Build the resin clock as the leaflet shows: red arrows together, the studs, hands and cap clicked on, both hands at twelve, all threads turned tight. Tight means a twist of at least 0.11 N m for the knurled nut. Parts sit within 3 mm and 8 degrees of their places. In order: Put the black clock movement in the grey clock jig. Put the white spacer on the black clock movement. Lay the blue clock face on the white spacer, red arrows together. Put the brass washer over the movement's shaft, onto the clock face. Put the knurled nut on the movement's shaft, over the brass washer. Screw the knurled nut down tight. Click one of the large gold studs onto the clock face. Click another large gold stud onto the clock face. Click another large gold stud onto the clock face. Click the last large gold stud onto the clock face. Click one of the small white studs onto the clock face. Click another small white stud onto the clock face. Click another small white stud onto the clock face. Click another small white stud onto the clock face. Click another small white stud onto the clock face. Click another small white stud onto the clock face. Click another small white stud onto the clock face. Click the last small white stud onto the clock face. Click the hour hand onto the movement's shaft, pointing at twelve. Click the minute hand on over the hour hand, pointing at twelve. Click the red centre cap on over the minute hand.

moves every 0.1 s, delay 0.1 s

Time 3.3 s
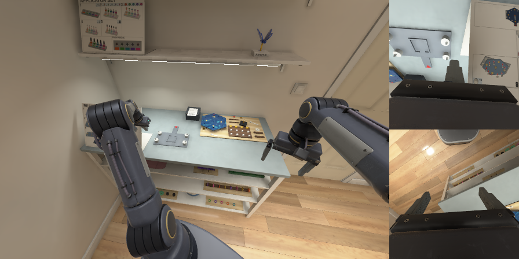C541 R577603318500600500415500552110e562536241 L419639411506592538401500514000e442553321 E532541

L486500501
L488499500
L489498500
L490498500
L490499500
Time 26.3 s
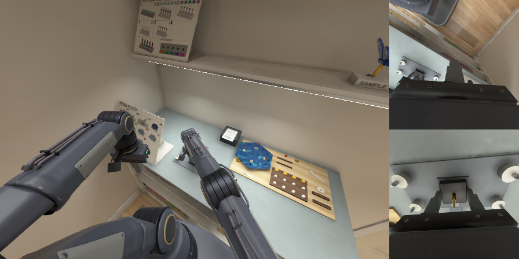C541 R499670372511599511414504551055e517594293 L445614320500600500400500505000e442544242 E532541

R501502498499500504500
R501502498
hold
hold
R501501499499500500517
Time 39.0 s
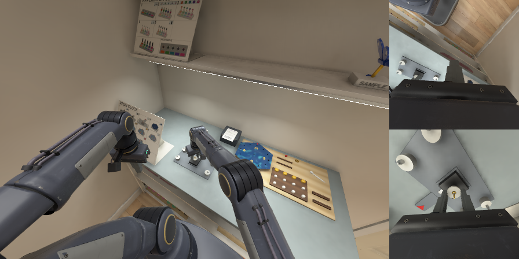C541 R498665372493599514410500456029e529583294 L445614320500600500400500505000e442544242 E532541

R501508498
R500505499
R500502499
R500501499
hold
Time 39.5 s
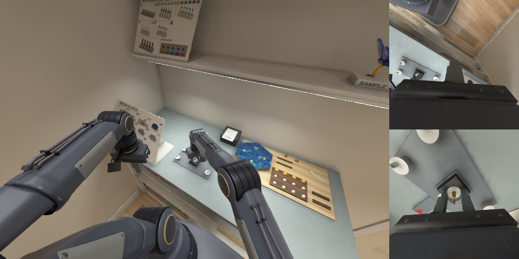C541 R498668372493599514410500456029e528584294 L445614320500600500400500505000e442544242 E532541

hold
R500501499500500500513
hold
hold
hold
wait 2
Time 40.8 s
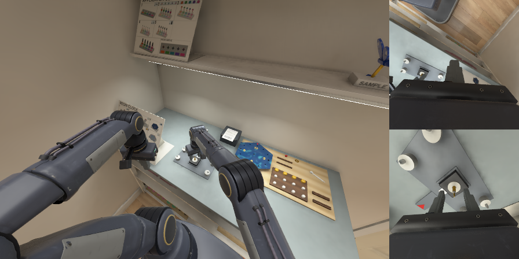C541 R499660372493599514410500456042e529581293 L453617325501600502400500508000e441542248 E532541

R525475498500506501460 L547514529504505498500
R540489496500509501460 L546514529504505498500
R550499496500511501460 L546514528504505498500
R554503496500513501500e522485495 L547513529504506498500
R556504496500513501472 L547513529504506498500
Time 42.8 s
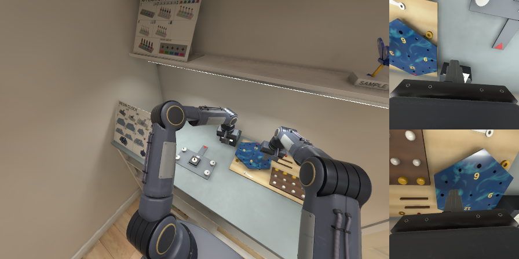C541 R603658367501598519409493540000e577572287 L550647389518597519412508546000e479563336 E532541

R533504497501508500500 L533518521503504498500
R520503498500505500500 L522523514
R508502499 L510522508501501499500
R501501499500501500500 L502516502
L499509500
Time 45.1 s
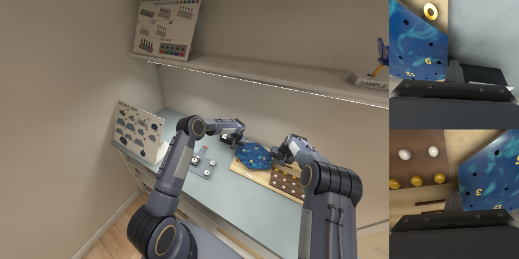C541 R617669367503598519415492552000e583581290 L568669397522595522415508552000e495582345 E532541

R495499502 L504499496
R495499501 L504499496
hold
hold
R495496502 L503496496
R495492502 L503492496
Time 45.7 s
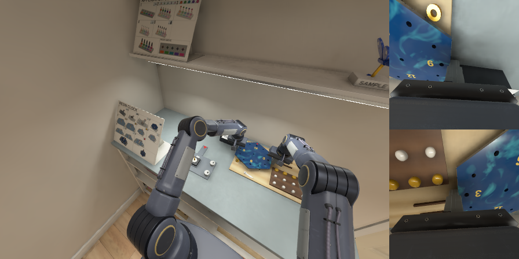C541 R617670367504598519415493552000e582581291 L569669397521595522415507552000e496582344 E532541

R495485501 L504485496
R495478501 L504478496
R495471501 L503471496
R493467501 L502467496
R489467501 L497467495
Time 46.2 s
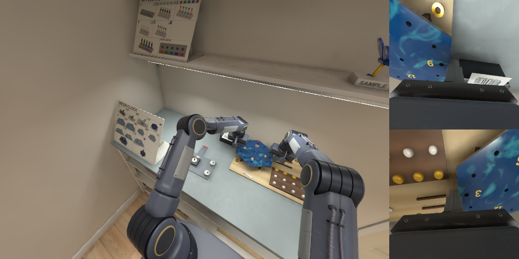C541 R616662367504598519415494552000e581577289 L569662397521595522415506552000e495579343 E532541

R482473500 L491472494e486489498
R473479499 L482479494
R465485498 L473486493
R456491498 L464490492
R451495497 L459495491
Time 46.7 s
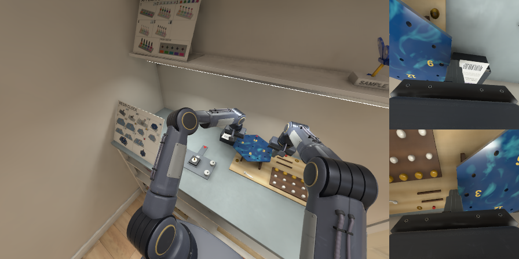C541 R608650366504598519415494552000e576569285 L560650396521595522415506552000e485570340 E532541

R448497496 L457497491499500499500
R449497496 L457498491
R449498496 L457498491
R448498496 L456498491
R449498496501499501500 L457498491
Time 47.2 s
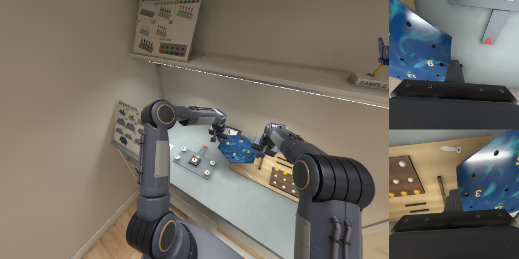C541 R584649363504598519415494552000e563561282 L536649393521595522414507551000e467561335 E532541

R448498496 L457498491499500499500
R448498496 L456498492
R448498496501499502500 L456497491
R450498496e473497496 L458498491
R449498495501499501500 L458498491
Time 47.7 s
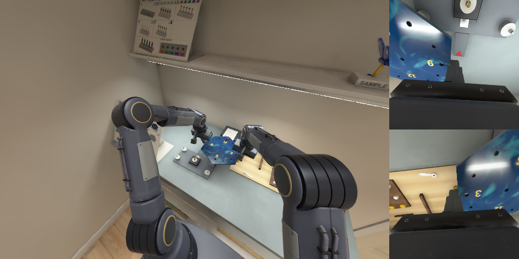C541 R559649361504598519415494552000e550557279 L511649390521595522414507551000e452555327 E532541

R449497495 L457498492e476495483
R449498496 L457498491e477496483
R451499496 L459499491
R454499496 L463501492
R461502497 L470503493
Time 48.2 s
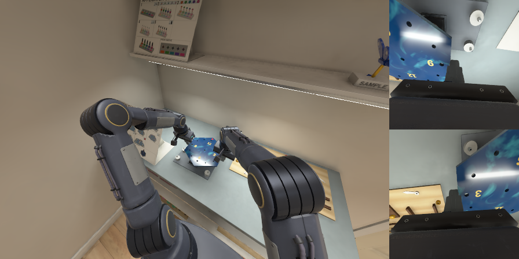C541 R535650358504598518414494551000e536557277 L487649387521595522414507551000e440551317 E532541

R470505498 L478506494499500499500
R479509499 L487509495
R486510500 L494512495
R492509500 L500511496
R494508500 L503508496
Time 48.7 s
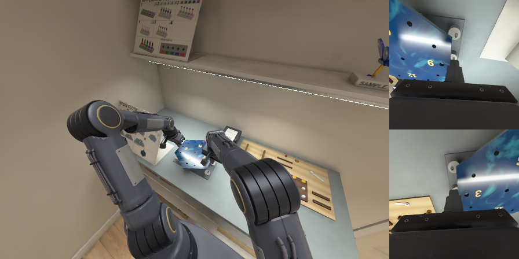C541 R523655357504598518414494551000e529560277 L475654386521595522414507551000e437551315 E532541

R496504500 L504505496
R496500501 L504502496
hold
hold
hold
R497498500501499501500 L505501496
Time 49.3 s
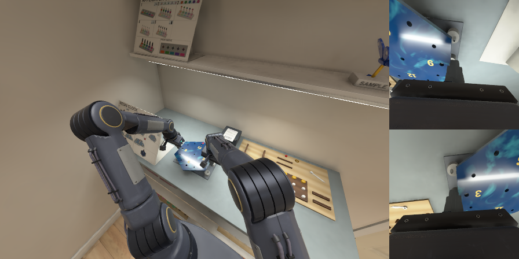C541 R522658357504598518414494551000e529561278 L474657386521595522414507551000e436553316 E532541

R498500500 L506504496
R498505500 L506508497
R497508501 L506510497499501498500
R497509501 L505510496
R496507501 L504507496
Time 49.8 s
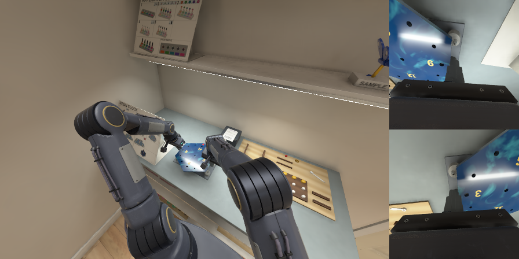C541 R523661357504598518414494551000e529562279 L475661386522595522414508551000e436554319 E532541

R496503500 L504504496
hold
L504499497499500499500
hold
hold
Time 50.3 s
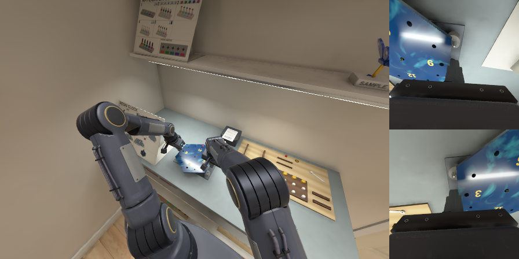C541 R523663357504598518414494551000e528563280 L475663386522595522414508550000e436555320 E532541

hold
L504499496
R495500500501500500500 L504501496
R495502500 L504504497
R496505501 L504507497
R497508501 L504508496
R496508501 L504508496
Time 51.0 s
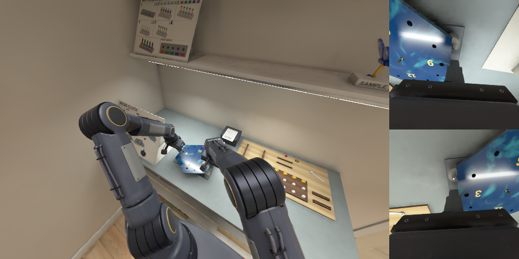C541 R523666357505598518414495551000e527565281 L475666386522595522414508550000e436557322 E532541

R496506500 L504508496
R496503501 L504505497
R496501501 L504502497
hold
hold
R498499500 L503500497
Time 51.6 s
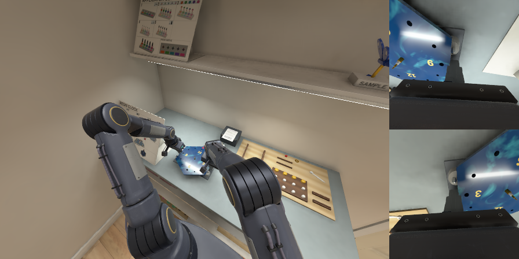C541 R523669357505598518414495551000e527566282 L475668386522595522414508550000e436558324 E532541

R499499498 L501500499
R503496496 L497497501
R506490495 L494491501
R506477495 L492480497
R504465496 L492470490499498501500
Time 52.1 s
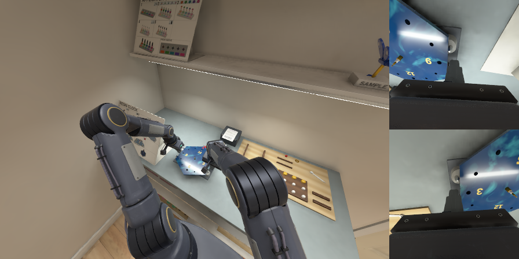C541 R524666355504598519414494551000e529564280 L473666387523595521414510551000e435558322 E532541

R501461497 L489466477498495502500
R501465498 L485466466497493503500
R501476499 L482468459496492504500
R500489499 L481469456495492504500
R500497499 L481470455495491504500
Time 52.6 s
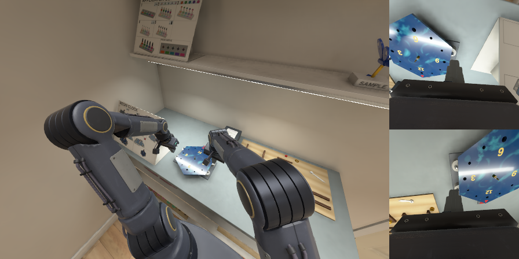C541 R525650355504598519414494551000e531557275 L466649372516597519409507541000e438545304 E532541

L481470454495491504500
L481470455494491504500
L480469454494491503500
L481469454494491503500e529493451
L481469454494491503500
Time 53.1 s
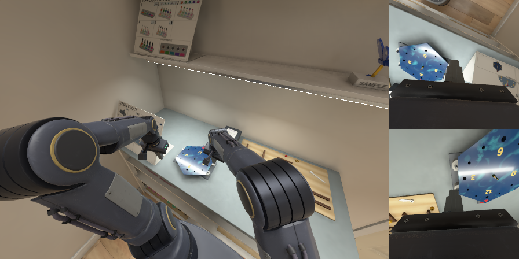C541 R525650355504598519414494551000e531557275 L456633348507599512403504524000e449536276 E532541

L481469454494491503500
L481470454494491503500
L483473459494492502500
L485476464495493502500
L490484476497495502500
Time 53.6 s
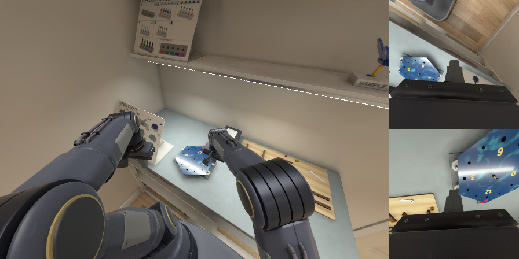C541 R525650356504598519414494551000e531557275 L446618326502600503400501509000e464536253 E532541

L495492487
L498497495499499500500
L499498498
hold
hold
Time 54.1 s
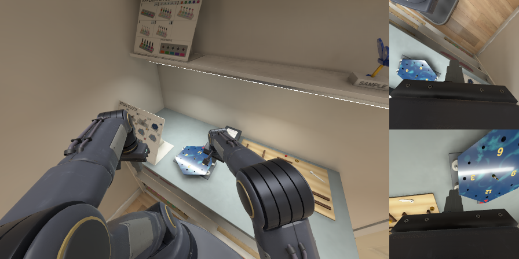C541 R525650356504598519414494551000e531557275 L444615321501600501400501505000e467538248 E532541

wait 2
R501499499
R502499499 L501500498
hold
R501499498
L501499499
hold
B499500503
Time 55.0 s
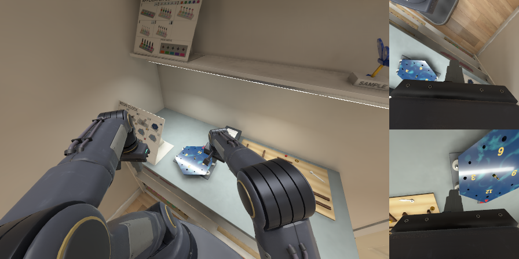C541 R525649355504598519414494551000e531557275 L444615321500600501400500505000e467538248 E532541

B497500513
B494499528
B492499542
B489498554
R500499499 B487498563
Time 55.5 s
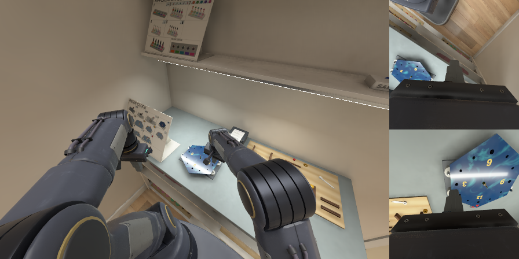C541 R525650355504598519414494551000e531557274 L444615321500600501400500505000e467538248 E532541

B486498571
B485498574
B485498572
B486497570
B487498564
